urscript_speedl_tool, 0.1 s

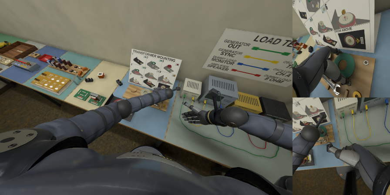R 196 507 193, -81 58 -1, 49 70 52, 30, tips 86 61 87, 21 106 124, 4 107 125, -13 107 121, -29 103 103. L 108 707 462, 0 100 2, 41 2 -91, 96, tips 15 13 123, 24 -105 125, 6 -107 125, -10 -40 66, -21 -39 60. Base. Head 10 57. Camera 734, 0 84 54, 100 0 0

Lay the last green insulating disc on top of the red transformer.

speedl(in_tool([0.000, 0.000, 0.000, 0.00, 0.00, 0.00]), a=5) # right
rq_move(175) # right
set_thumb([0.000, 0.000, 0.000]) # right
set_index([0.000, 0.000, 0.000]) # right
set_middle([0.000, 0.000, 0.000]) # right
set_ring([0.000, 0.000, 0.000]) # right
set_little([0.000, 0.000, 0.000]) # right
speedl(in_tool([0.000, 0.000, 0.000, 0.00, 0.00, 0.00]), a=5) # left
rq_move(12) # left
set_thumb([0.000, -0.111, 0.020]) # left
set_index([0.005, 0.091, 0.019]) # left
set_middle([-0.001, 0.092, 0.010]) # left
set_ring([0.000, 0.000, 0.000]) # left
set_little([0.000, 0.000, 0.000]) # left
set_base([0.000, 0.000, 0.00])
set_head([0.00, 0.00])
